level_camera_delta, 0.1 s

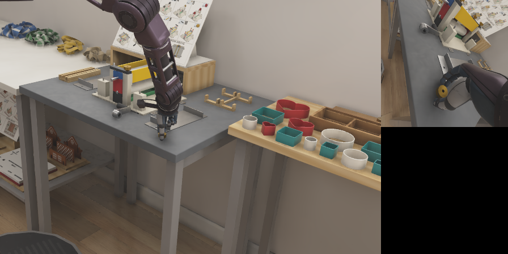R -43 578 1240, 0 100 -1, -4 1 100, 36, tips 13 15 105, 20 64 105, 6 63 105, -8 34 56, -18 33 50. Base. Camera 1415, 3 40 91, 100 -8 0

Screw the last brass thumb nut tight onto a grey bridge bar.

R500500500500500500494t500506500i499494500m500496501r500500500l500500500 B500500500
